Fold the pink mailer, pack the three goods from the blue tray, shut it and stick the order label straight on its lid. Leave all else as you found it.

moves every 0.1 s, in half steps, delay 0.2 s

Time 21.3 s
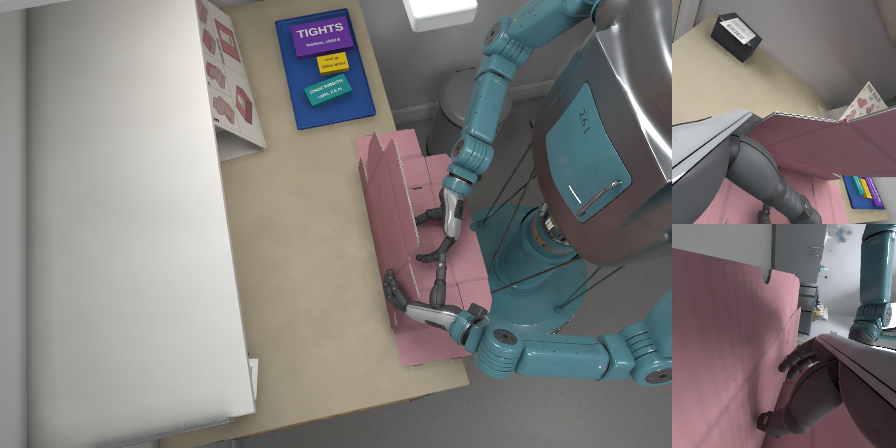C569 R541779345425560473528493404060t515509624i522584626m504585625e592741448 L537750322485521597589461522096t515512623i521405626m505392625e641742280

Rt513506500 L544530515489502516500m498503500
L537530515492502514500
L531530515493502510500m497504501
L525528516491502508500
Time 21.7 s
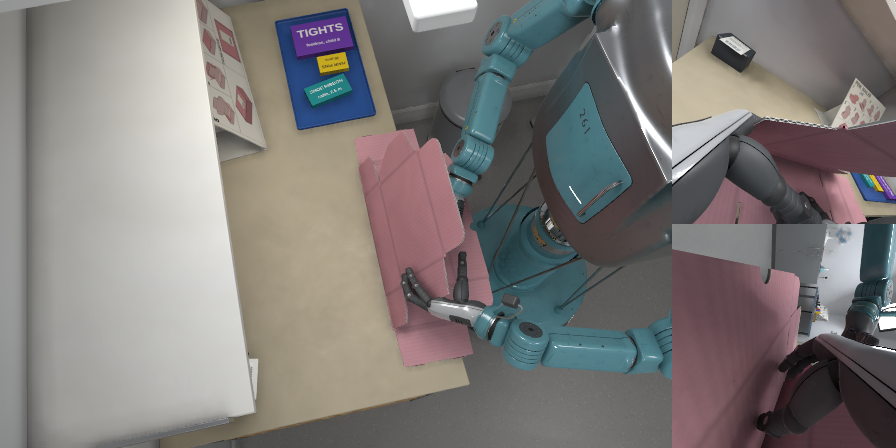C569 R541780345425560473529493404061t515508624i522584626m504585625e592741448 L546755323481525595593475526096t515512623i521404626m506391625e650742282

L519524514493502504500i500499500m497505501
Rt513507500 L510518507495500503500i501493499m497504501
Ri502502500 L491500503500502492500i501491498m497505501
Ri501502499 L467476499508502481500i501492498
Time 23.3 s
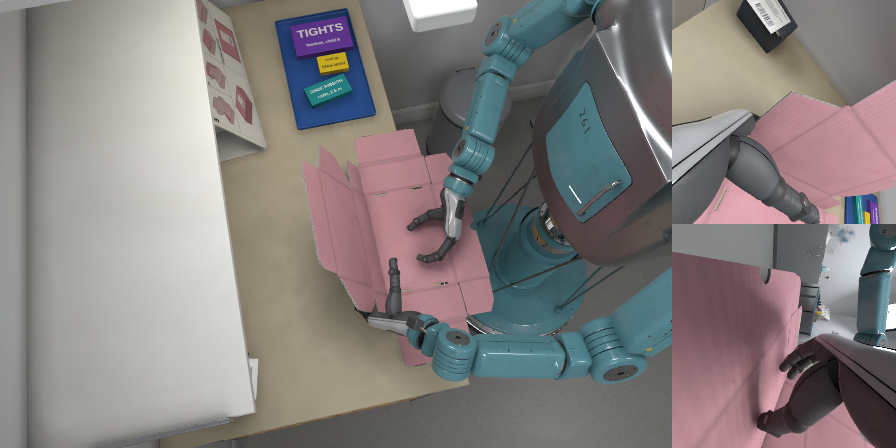C569 R541780345425560474528494404061t515509625i521586625m504585625e593741448 L513752318476513596566430526087t515505625i521406626m504401626e614738280

Lt500501500i500501500
Ri501498500 Lt500500499i500503500m500504500
Ri501498501 Li500499499m500504500
Lt500494500i500505500
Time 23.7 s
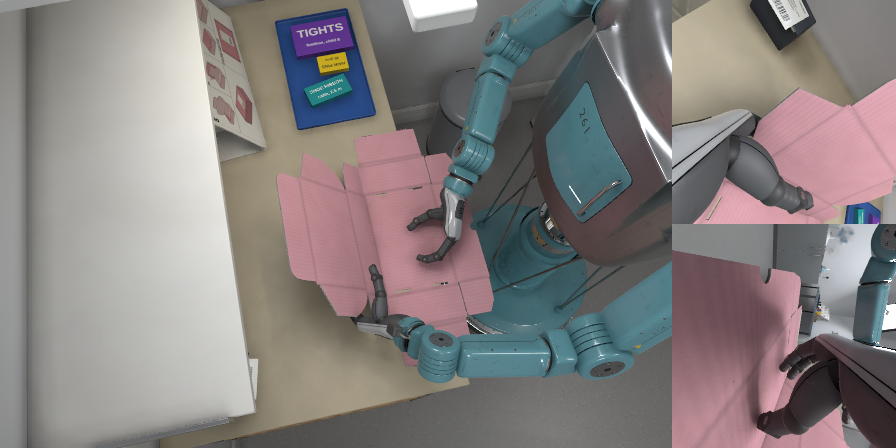C569 R541780345425560474528494404061t515509624i521585625m504585625e592741448 L508755316473512595560424527069t515493626i521412626m504406626e609736282

Rt515508500 Lt500501500i500499500m500501500
Ri501498500 L496502499t500494500i500504500m500502500
Lt500503500i500499500m500501500
L498502499
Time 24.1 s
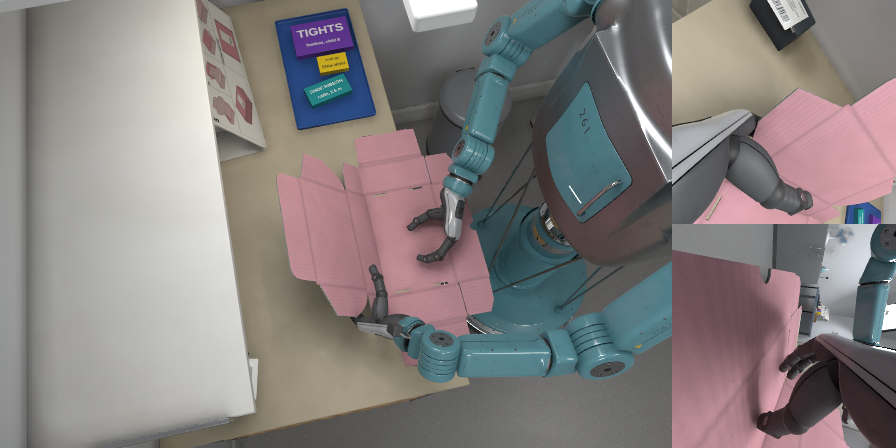C569 R541780345425560473529493404061t515509624i521585626m504585625e592741448 L508755317473513595560425527068t515494625i521411626m504410626e609736282

Rt515508499
Ri501497500
hold
R501510502t515506500i501499500m500502500 L502500480t500498500i500503500m500505500
R501490502 L513498441
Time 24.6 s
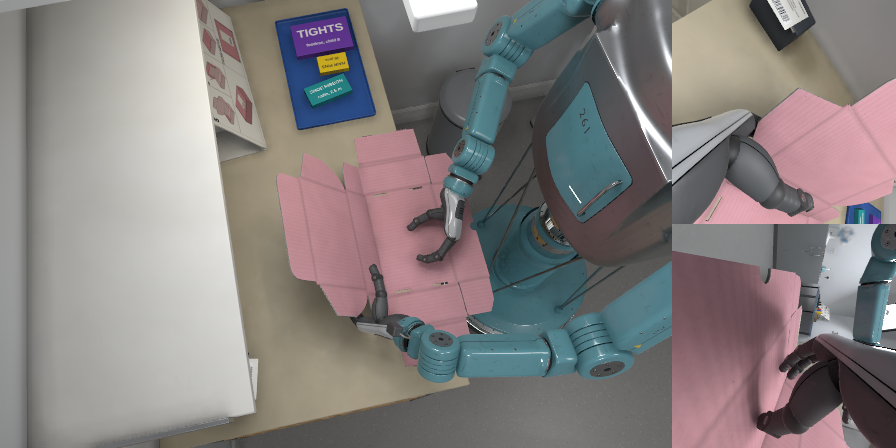C569 R541780345425560474528494404061t515509624i521585626m504585625e593741448 L508755317473513595560425527070t515496625i521411626m504411626e609736282

R504478501i501500500 L521496408m500505500
R502484499t510502500i500502500 L526496397t500498500i500503500m500505500
R497492503502502488500t505502499i499500500m500498500 L519500408493504502500i500504500m500505500
R491492510507502471500t490497500 L503508428479512508500m500505500
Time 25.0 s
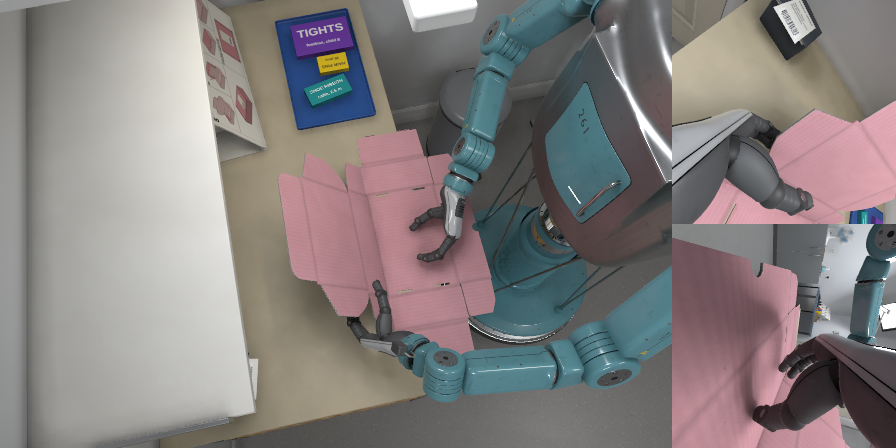C569 R541777346426562474528494404057t525513625i522584626m504586625e591740448 L510755306472513595560424527065t515494625i521414626m504415626e611735277

R487488515508502459500t487496500 L489512447469518514500t500498500i500504500m500505500
R484488518510504453500 L488514463466522515500i500504500m500506500
R484490518512504452500t493497500 L490512472466524517500t500498500i500504500m500506500
R484492518512504452500 L489510474465526519500t500497500i500505500m500506500
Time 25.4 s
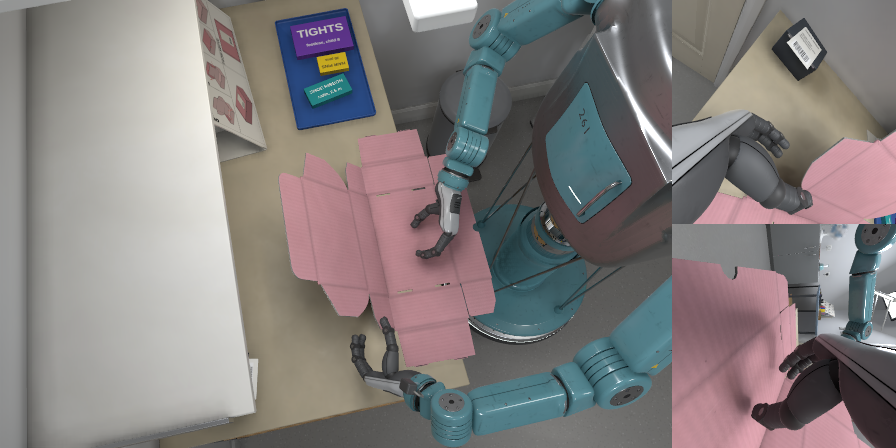C569 R541776347437574477526493404057t522512624i521585626m504585625e583736449 L512756290478523595566432532058t515493625i521417626m504421626e610730270

R484496518512502452500e451470490 L488514476465526519500i500505500m500506500
R484500518512502452500 L487518480467526519500t500497500i500506500m500506500
R487502517512504452500 L487522488469526520500t500497500i500506500m500506500
R487502517510504451500 L484526497469526520500t500496500i500507500m500506500
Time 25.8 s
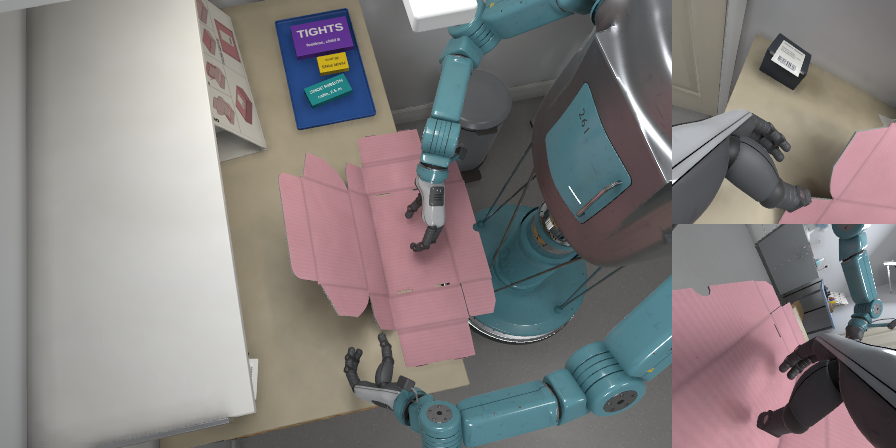C569 R538775352466593486520493402060t515510624i521584626m504584625e571729449 L510760284491544589580449533049t515490625i521423626m504428626e605725267

R487506517510504451500 L484530512469528520500t500495500i500507500m500506500
R487510517512504452500 L486530525471528521500t500495500i500507500m500506500
R490514512510502461500 L489528538472528523500t500494500i500507500m500506500
R494518507504502480500 L489528545474528526500t500493499i500507499m500506499
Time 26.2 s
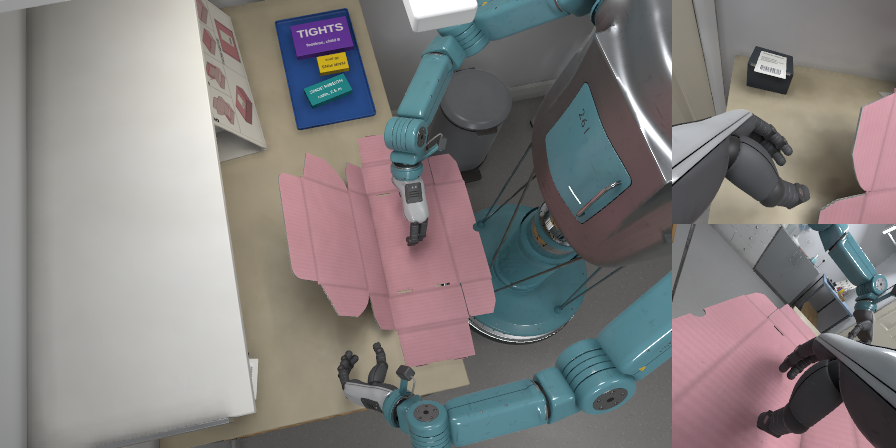C569 R537776356500600495516495401060t515509624i521584626m504584625e564725444 L507765283500563578591468525038t515486625i521431626m504436626e600723269

R499522502 L489530551476528526500t500493499i500507499m500506499
R500526500 L490534555477526527500t500493500i500506500m500506500
R500522500502500501500 L490528547480522523500t500495500
L494516525t500495500i500504500m500505500
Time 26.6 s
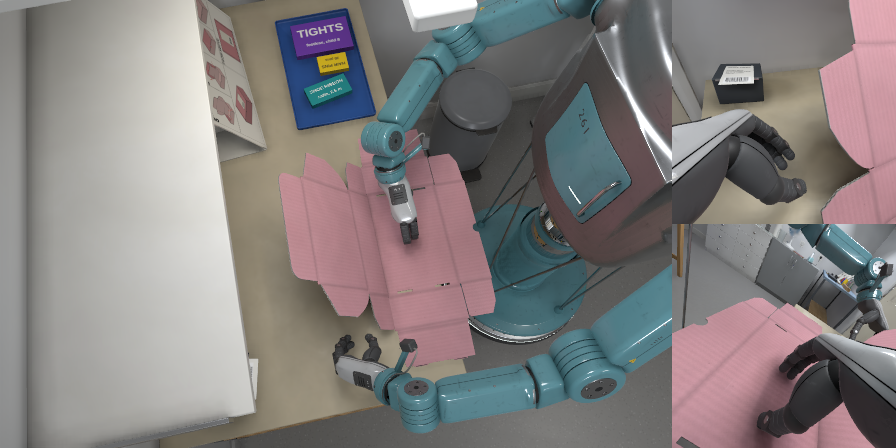C569 R536779358518598499514496401060t515509624i521584626m504584625e562724439 L505772291502577564599489510023t515479624i521439625m504443625e598725273

R503522505t499502500 Lt500494500i500506500
Rt498503500 L498502499500500500500t500494500i500506500
Rm500501501 Lt500494500i500505500
Lt499494500
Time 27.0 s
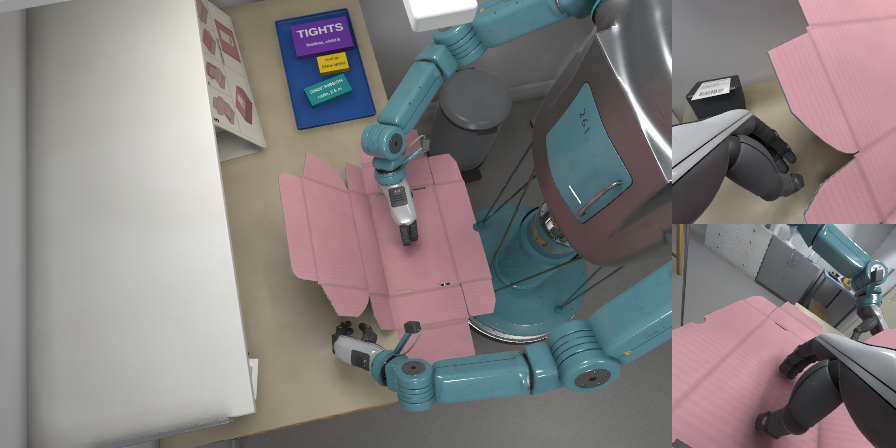C569 R536779357517599499514497401062t516507624i521584626m504584625e562724438 L504776297500582557600500501011t516473624i521444626m504449625e598727277

Rt497504501 L499502502t499494500
L509506526t500494500
Rt497505501 L521510550500502500500t500494500
Rm500501501 L540508527498504499500t500494500
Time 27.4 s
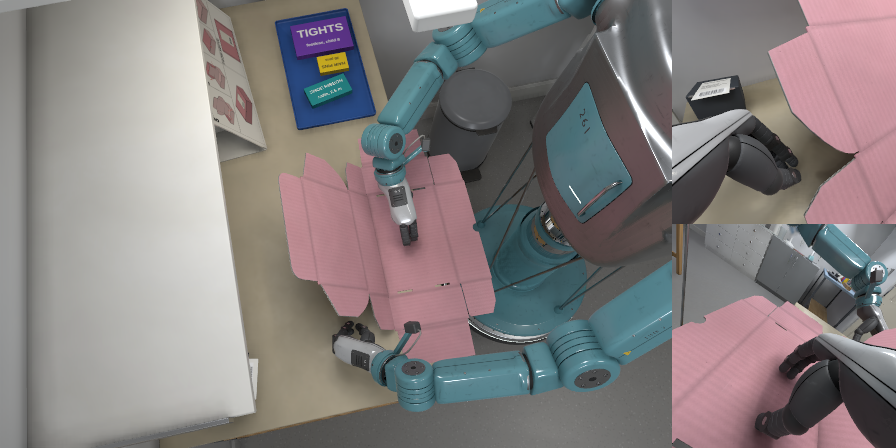C569 R535779357517599499513497401062t517507624i521584626m504584625e562724438 L504776297500582557600500500001t515465625i521449626m504449625e598727277

Rt498503500i500499500m500499501 L560500482496502501500
Rt499507499i500496499m500497500 L573480474493502504500t501492497i499506498m500503499
Rt499512499i500492500m500495500 L576462498488504507500t501489496i499508497m500504499
Rt499514499 L567458526485504508500t501498499i500504499m500501500
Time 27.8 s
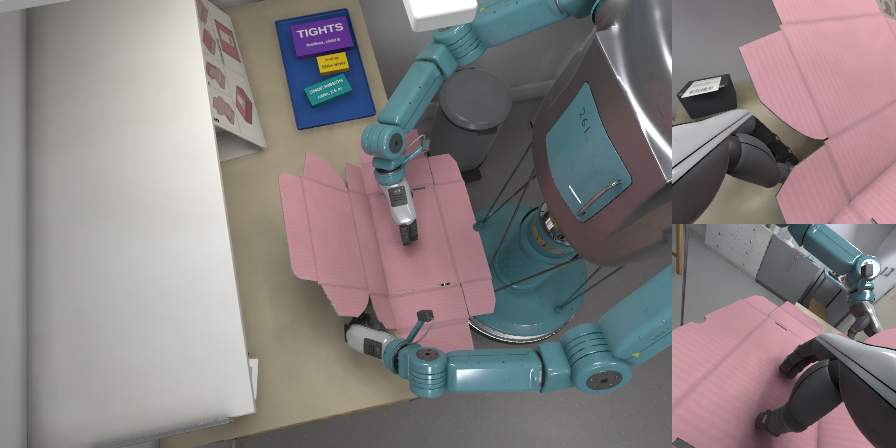C569 R535779357517599500513497401061t517508625i521584626m504585625e561724438 L512777301500583556600500499000t515460625i521448626m504449625e607732275

Rt499512499i500497500m500497500 L556464542485504508500t501498499
Rt499509500i500501500m500498500 L540472547485506508500
Rt499506500i500503500 L526480547485506508500
Rt499503500i500504500m499499500 L511486547486504511500t501493498i499506498m500502499
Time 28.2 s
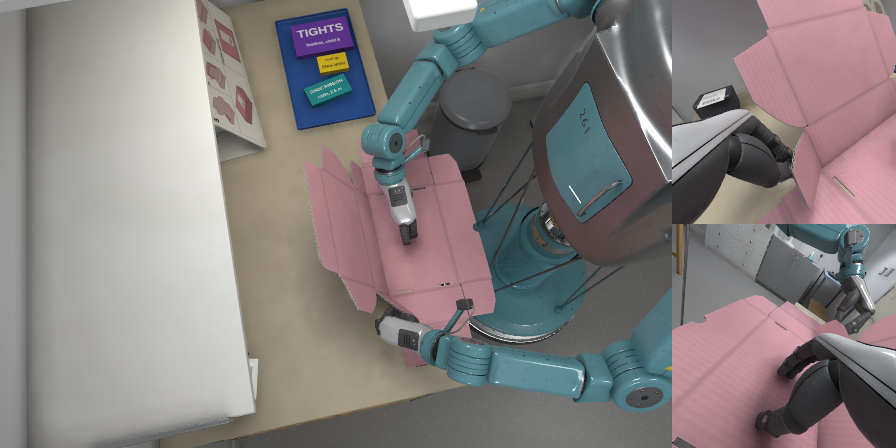C569 R535779357517599499513497401056t517509624i521577625m505584625e562724438 L526769304496588547600506497000t515459624i521449626m504450625e623735269

Rt499502500 L500490548486504511500t502481493i498513494m500506497
Rt499500500i500503500m499500501 L490492547486504511500t504471486i497520490m501509495
L482496545488504511500i498520490
Ri500502500 L478502539491504510500i498519490
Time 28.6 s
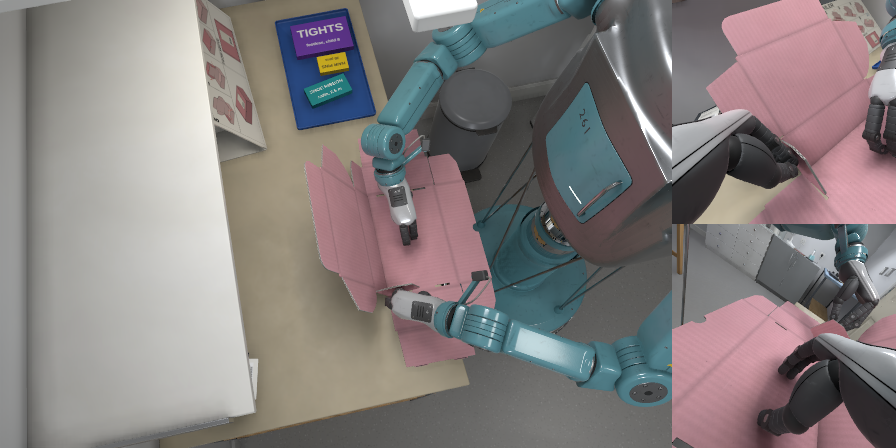C569 R535779357517599500514497401056t516511624i521581625m504584624e561724438 L529766315490593536599513492000t514457624i521450625m504452625e625738273

Rt499500501 L479506527492504506500t505473485i497520489m499509494
L493502494501500498500t504473485i498519490m498508495
L508496461511496491500t503480489i498515492m499506496
Rt499499500 L508500438517494486500t503489494i499509496m501502499
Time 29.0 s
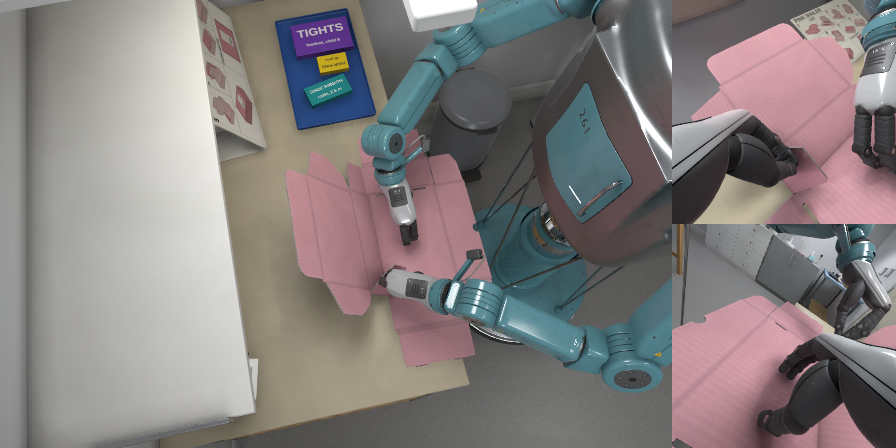C569 R535779357517599499514497401057t516511624i521583625m504583625e562724438 L526766321486594530598518489000t514456623i522451625m506452625e622739277

L499508435519496485500t502497498i501504498m501499500
L487516440519496485500t501503500i501500500m500498501
L479522446518496489500t500503500m500498501
L483518466511496493500
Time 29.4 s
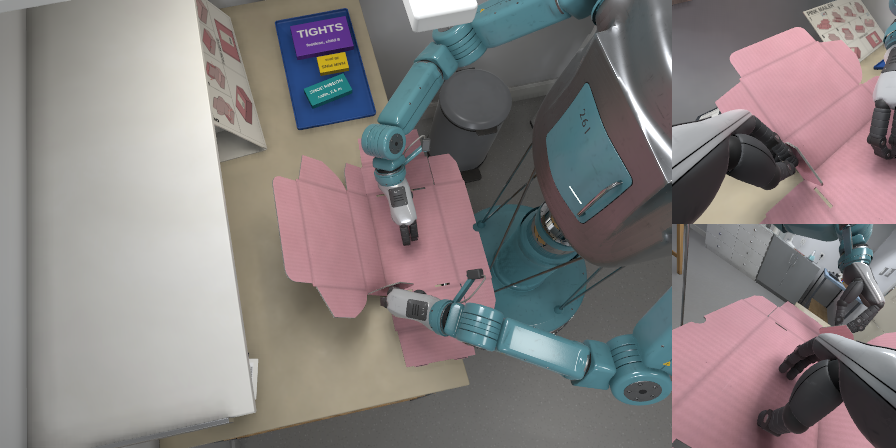C569 R536779357517599500514497401057t516511624i521583625m504583625e561724438 L527766311493592539599511493000t514456622i522450625m503451624e623736271

Li500501500
hold
L498500499500500500500
L498502499t501490496i499507497m500504498
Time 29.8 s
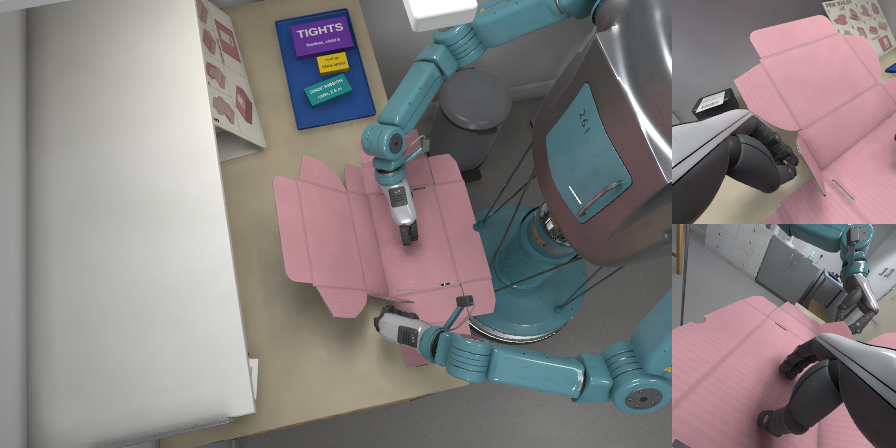C569 R536779357517599499514497401057t516511624i521583625m504583625e562724438 L525769304497588547600506496000t514459622i522449625m503450625e621734269

Lt503479491i497515493m501508496
L520504497495498503500t503481492i498512494m501506497
L562506489486494511500t502496498i499499499m500497499
L596506485479492523500t500515502i500485502m499486501
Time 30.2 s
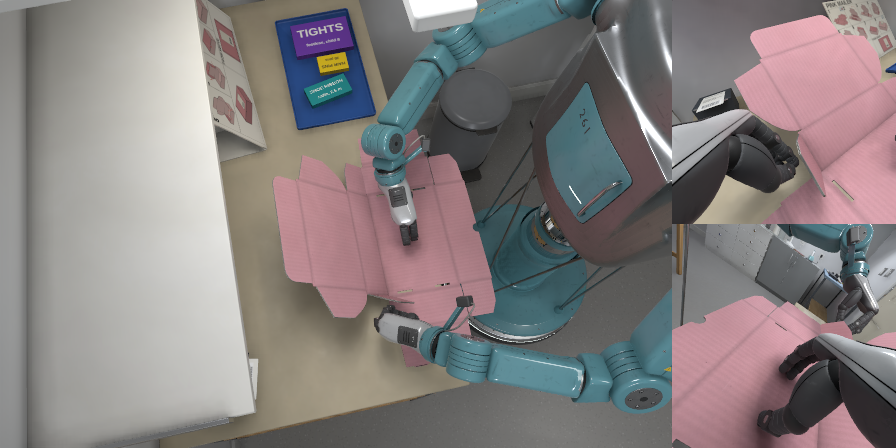C569 R536779357517599499514497401057t516511624i521583625m504583625e562724438 L525769304497588547600506496000t513456621i523452625m503451625e621734269

L610506487476496537500t500523503i501479503m499484502
L611506500476504547500t500522503m500488501
L612508517475510549500t500513501i499489500m501491500
L611510535475512549500t500504500
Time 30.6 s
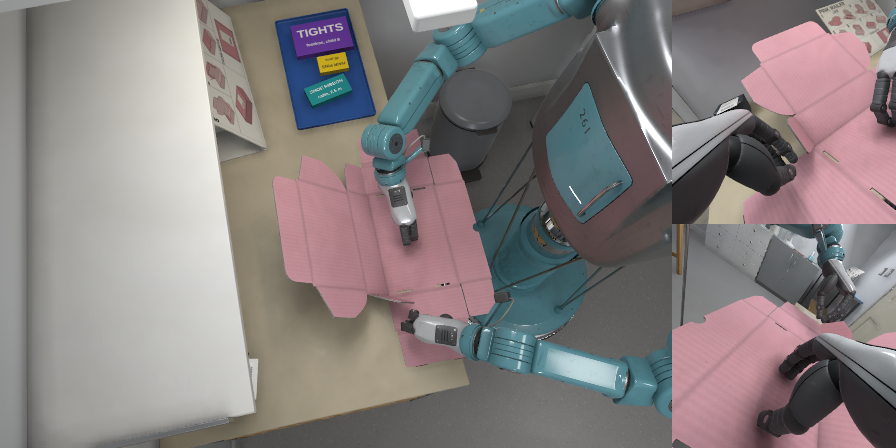C569 R536779357517599499514497401057t516511624i521583625m504583625e562724438 L541770301481592535598521498008t514464622i523441626m503440625e644735266

L607512547480514546500t501501500
L605514554485518544500t501500501i499500500
L602514556488520540500t501499501
L597516558492522539500i499501500
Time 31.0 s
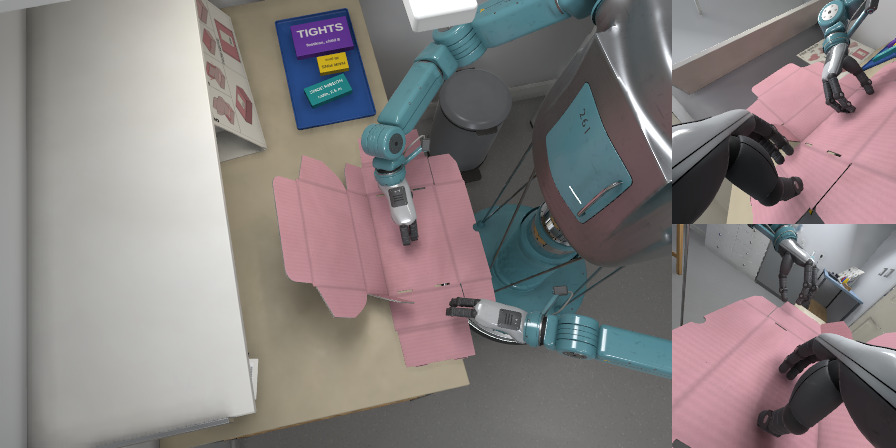C569 R536779357517599499514497401057t516511624i521583625m504583625e562724438 L563771306452585522584552485030t514476623i522430626m504432625e674728271

L586524563497526539500
L555536568502528536500t501499500i499501499
L504554572507528533500
L454558572513526525500
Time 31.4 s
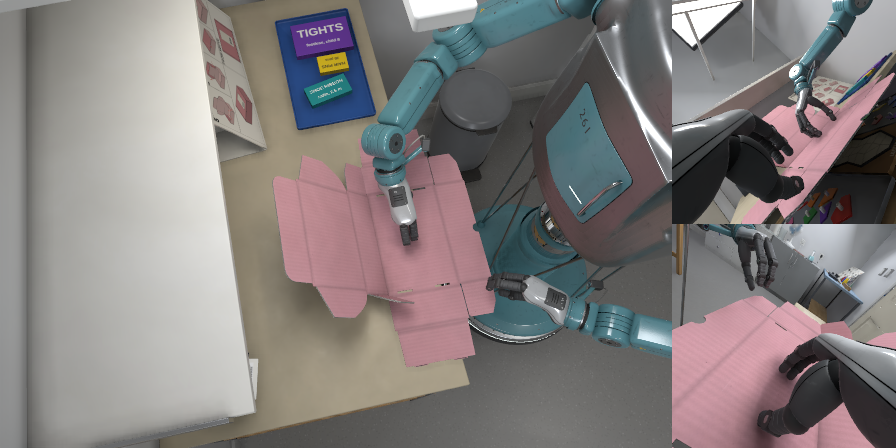C569 R536779357517599499514497401057t516511624i521583625m504583625e562724438 L583774319433569527562572469029t515475624i522431626m504431625e684721272

L422544566519522508500
L428516552518514497500
L465486527510504495500
L495470509502496494500
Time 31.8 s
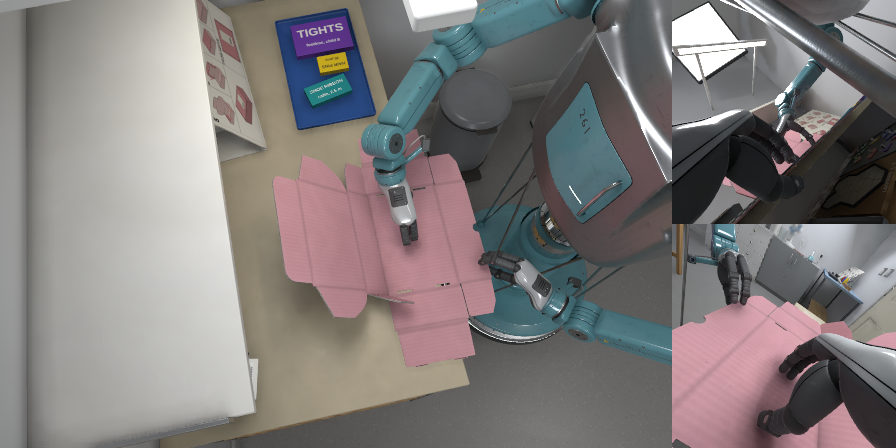C569 R536779357517599499514497401057t516511624i521583625m504583625e562724438 L578784334428554544542584467028t515475624i521432625m504431625e668734275

L504464501497492495500
L498464499497490495500
L492460500497490495500
L484456499497488495500
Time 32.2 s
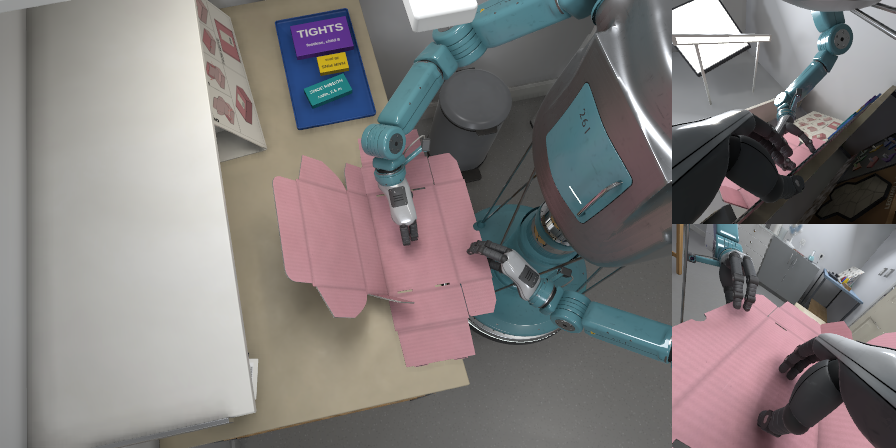C569 R536779357517599499514497401057t516511624i521583625m504583625e562724438 L574779338430554546546584470029t515476624i521432625m504431625e667735276

L473454498496484493500t499495500
L465456498493482488500t499493499
L457462498492480485500t499490499
L451470496493480483500t499488498
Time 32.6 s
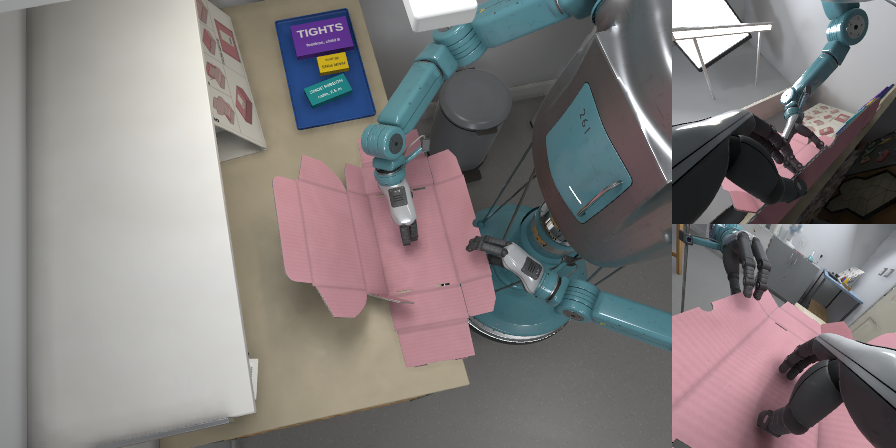C569 R535779357517599499514497401057t516511624i521583625m504583625e562724438 L571771338429559538552581473035t516481625i521432625m504431625e673733279

L449478495493482483500t499487498
L450488493493486483500t499487498
L452494494494490484500t499487498
L454500495494494484500t499487498
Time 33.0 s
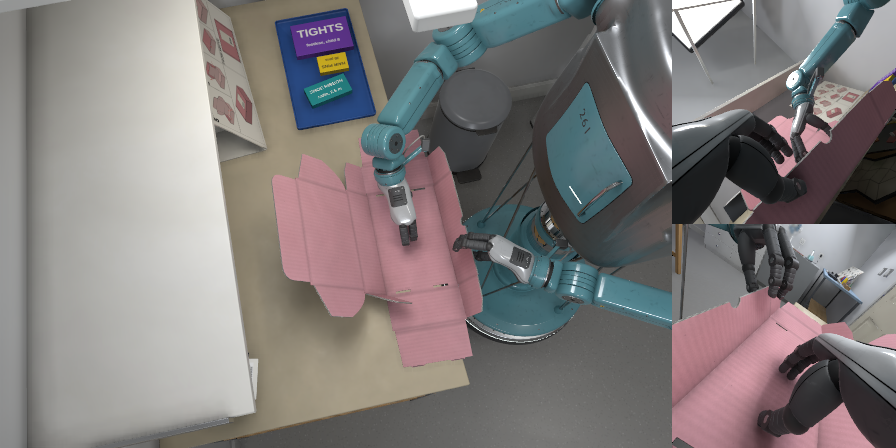C569 R535779357516599499513497401057t516511624i521583625m503583625e562724438 L561765336433570524566571477032t515479625i521432625m504431625e674737294

L455506497494496484500
L457510496496496486500
L464514495495496488500
L471514498495496490500
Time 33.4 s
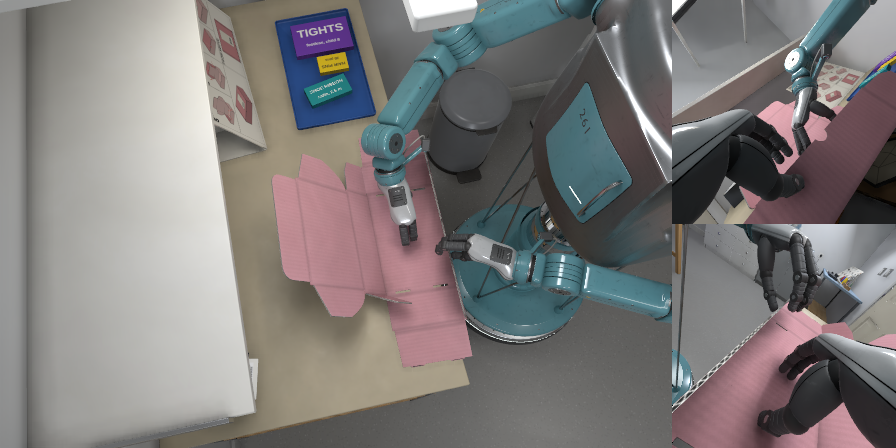C569 R535779357516599499513497401057t516511624i521583625m503583625e562724438 L554765335440578519574563477027t516473625i521432625m504431625e669741298

L478514498497498491500t498496498
L492508498501500498500t498498499
L518494501503502511500t498499499
L544488505506506521500t498501500
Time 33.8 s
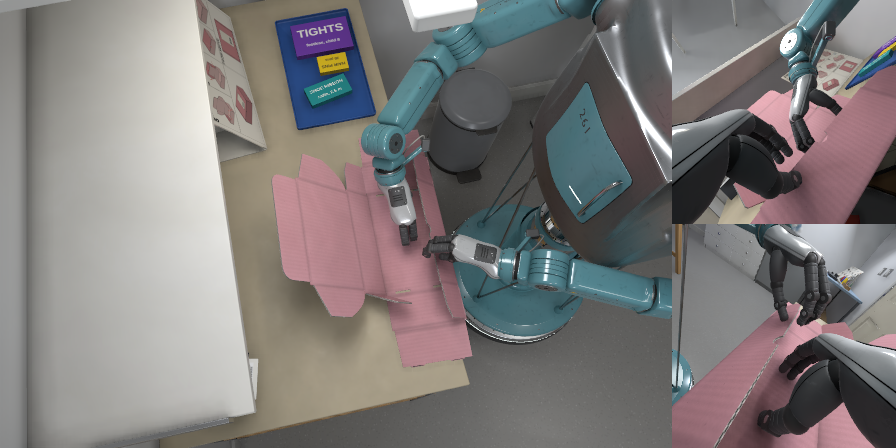C569 R535779357516599499513497401057t516511624i521583625m503583625e562724438 L549767334446583515580556478022t515469624i521432625m504431625e663743301

L560490508507508527500t498503500
L572498505506506523500t499505501
L586502499505504512500t499505501
L588502485505494506500t501504501i500504500m501505500
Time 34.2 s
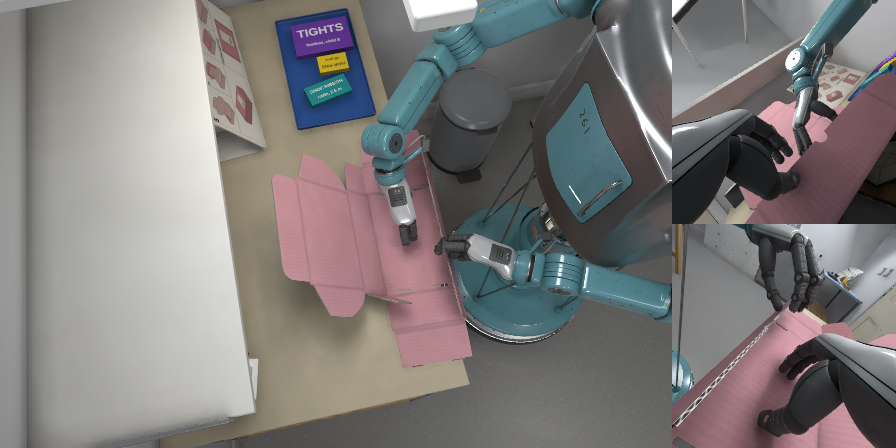C569 R535779357516599499513497401057t516511624i521583625m503583625e562724438 L556764335437575520571566477022t514468623i521432625m504431625e671739297

L578502463505474504500
L570504446508458500500i500504500m500505500
L569510437509456497500i500504500m500505500
L562518433512466487500i500504500m500505500
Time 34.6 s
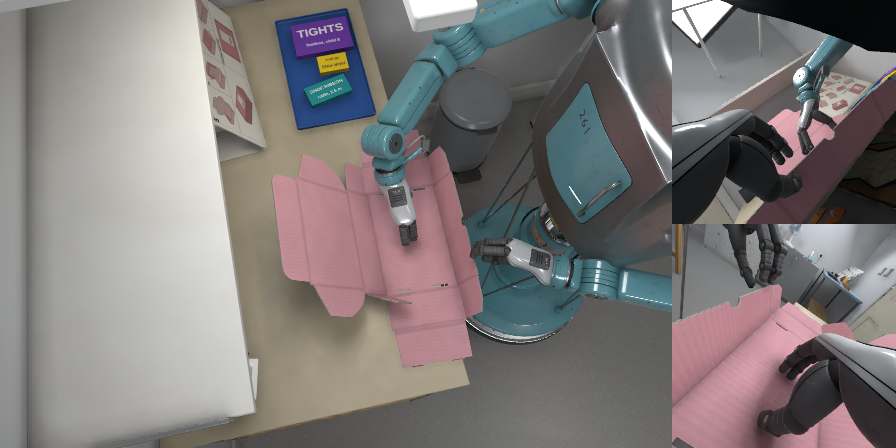C569 R535779357517599499513497401057t516511624i521583625m503583625e562724438 L574764331431570518568572484024t514473624i521435625m504435625e689728298

L547530433512484474500i500504500m500505500
L530538440511504464500i500504500m500505500
L514542454508518459500i500504500m500505500
L501540467504526459500i500505500m500505500
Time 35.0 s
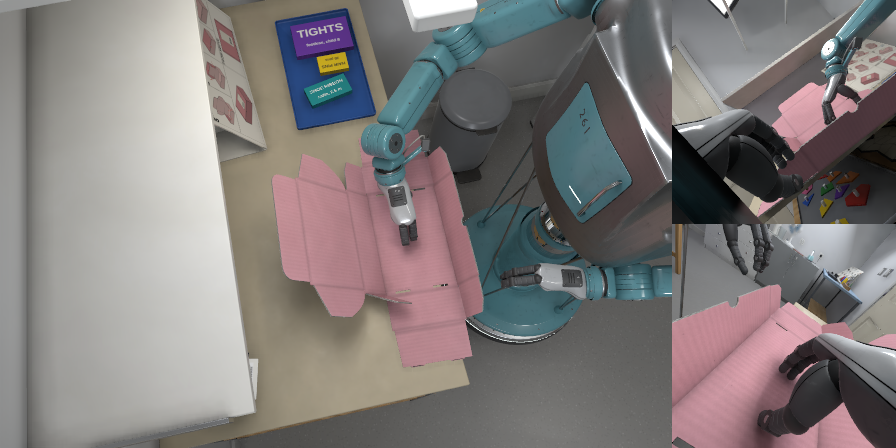C569 R535779357516599499513497401057t516511624i521583625m503583625e562724438 L588769316437577509578563506019t515474624i521440625m504441625e700716303

L493540475501528461500i500505500m500505500
L493532481501524467500i500505500m500505500
L497516489499514481500i500505500
L499504498t500496500i500502499m500501499
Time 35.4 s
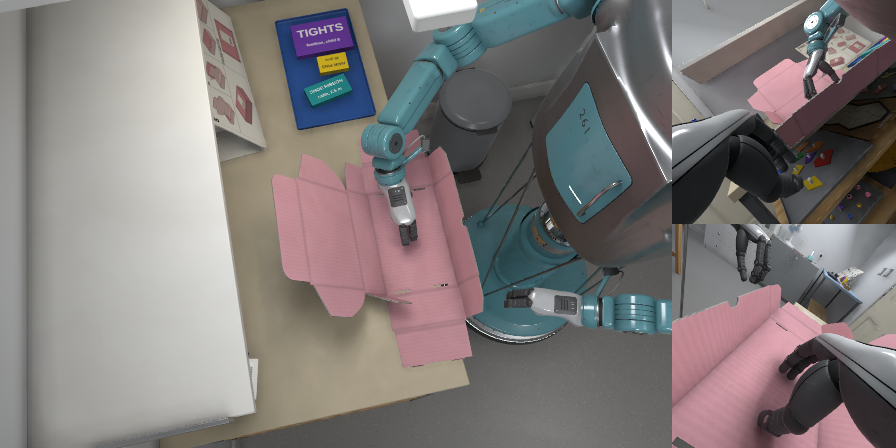C569 R535779357516599499513497401057t516511624i521583625m503583625e562724438 L589777310461590520591541494014t515474624i521444625m504446626e695717284

L498500501500500500500t501486497i499507497m500504498
Lt500495500i500502500m500501500
Lt500496501m500500501
Lt500500502
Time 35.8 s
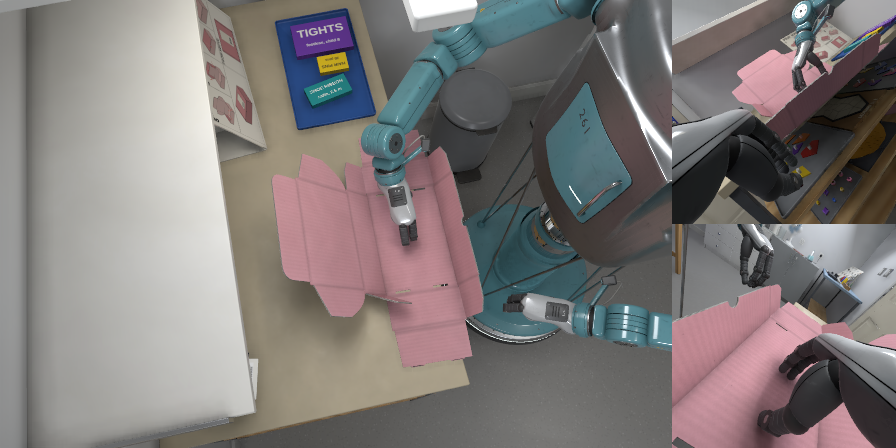C569 R535779357516599499513497401057t516511624i521583625m503583625e562724438 L589779309470593522594534489001t515467623i520451624m504451624e691718277

L494502507t500497501m500499500
L475506528500502500500t500494500
L456506535500504500500t500493500
L444490500501502496500t500494500e457538496
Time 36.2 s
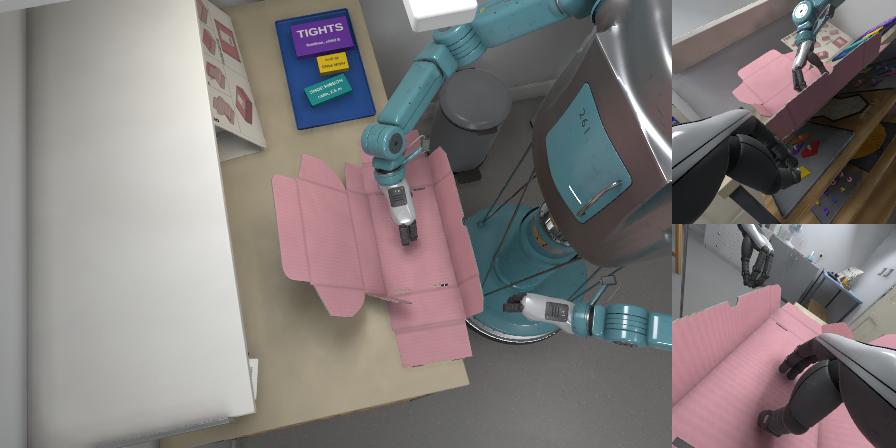C569 R535779357516599499513497401057t516511624i521583625m503583625e562724438 L589779310469593522593534489001t515466625i521450625m504450626e691718277

L438474463502502492500t500495499i500501499m500501500e446522459
L430462456502504486500t501485494i499510496m500505498
L421462472503504482500t503477489i498516493m500507496
L419466492504504480500t502485494i499511496m500504498
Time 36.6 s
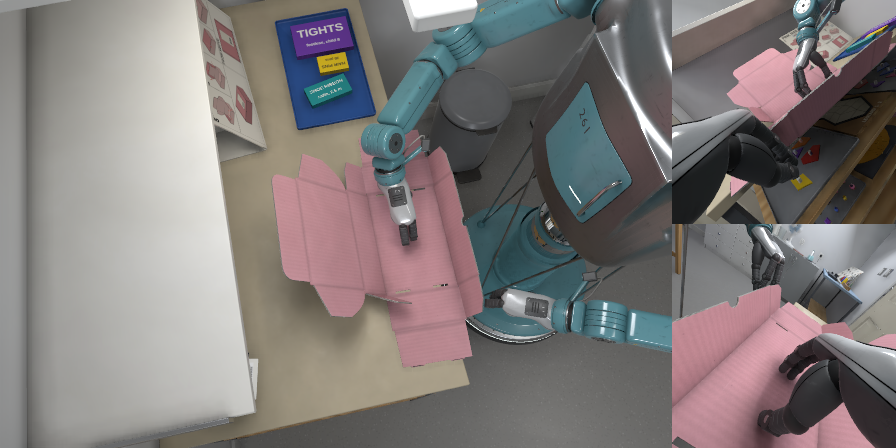C569 R535779357516599499513497401057t516511624i521583625m503583625e562724438 L578777310472593523594531487000t515460625i521449626m504450625e682726276

L424472509504504480500t501495498i499505498m501500500
L433476528504504480500t501500500i497501499m500498501
L445482544501504482500t500500499i499501499
L459488554500504485500
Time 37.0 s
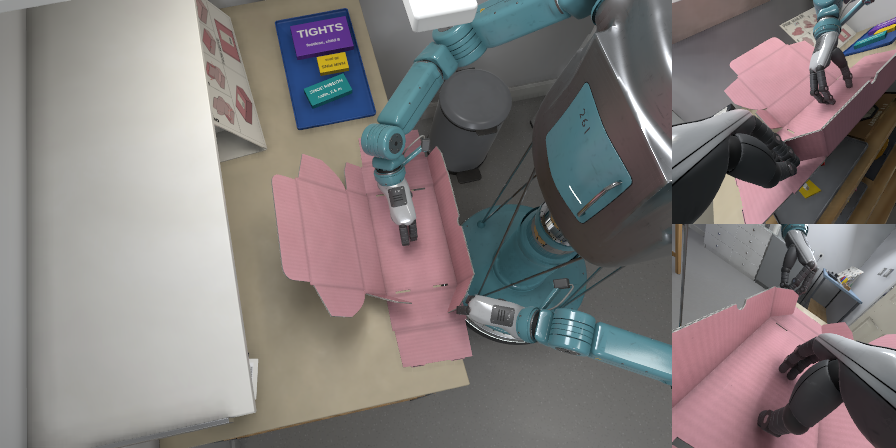C569 R535779357516599499513497401057t516511624i521583625m503583625e562724438 L563770308486595526597519485000t515457623i523451625m504452624e662732268

L474494559497504489500
L489500557497502489500
L500504554497502489500
L510510549499504489500
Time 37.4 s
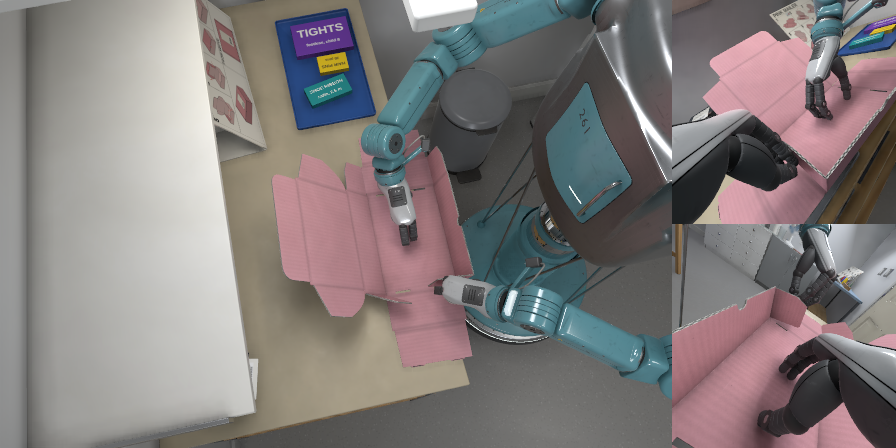C569 R535779357516599499513497401057t516511624i521583625m503583625e562724438 L555767318497596527598508482000t514459623i522450625m504451625e645739274

L515514542499504489500
L515518534498502491500
L515518527498502491500
L515520521498502491500t501498500
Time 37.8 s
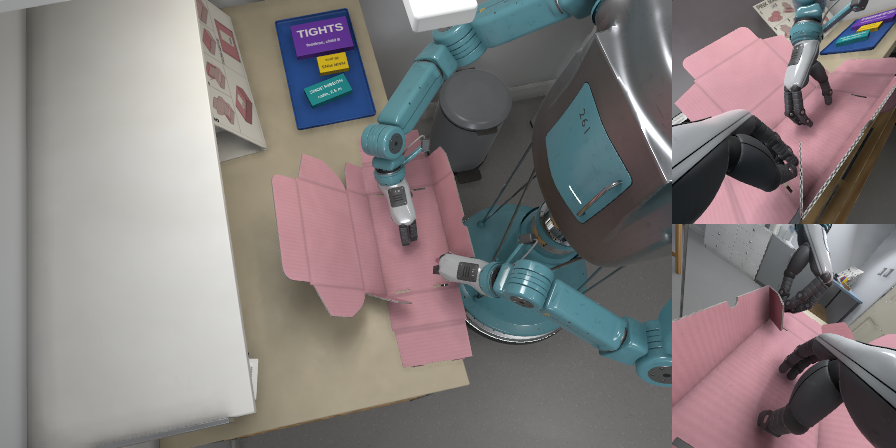C569 R535779357516599499513497401057t516511624i521583625m503583625e562724438 L557769329506597525598499480000t514459623i522450625m504451625e640743281

L507514511
L490494491501500502500
L478478468503498511500
L474474446504496516500
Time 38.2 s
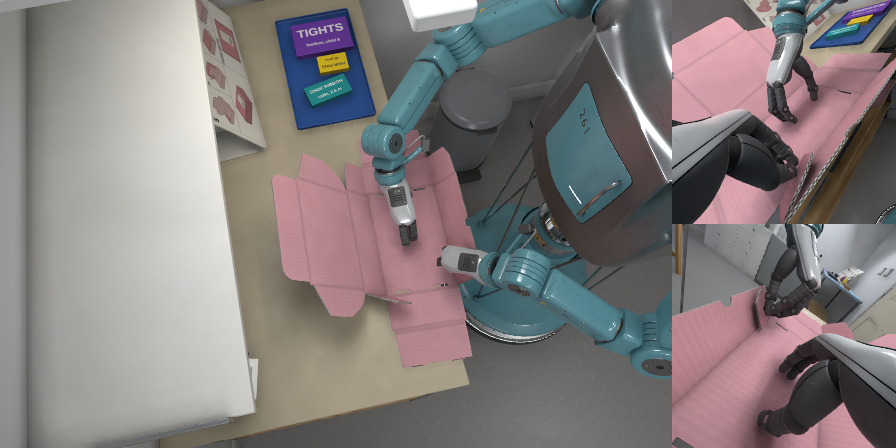C569 R535779357517599499513497401057t516511624i521583625m503583625e562724438 L560772332511597524598494479000t514459623i522450625m504451625e640743283

L484480435504496516500
L497488432502496515500
L514496433502496515500
L529506438502496513500
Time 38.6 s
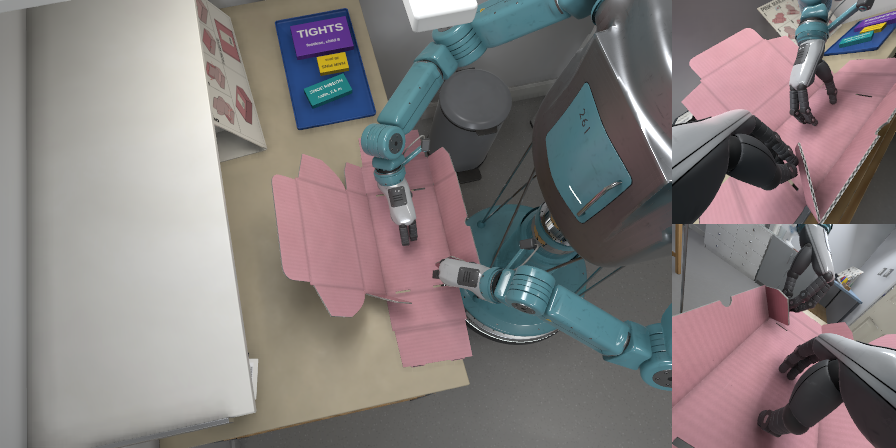C569 R535779357517599499513497401057t516511624i521583625m503583625e562724438 L555767321500596526598505481000t514459623i522450625m504451625e645739274

L534510450501496511500
L521508473500498506500
L507502492
hold
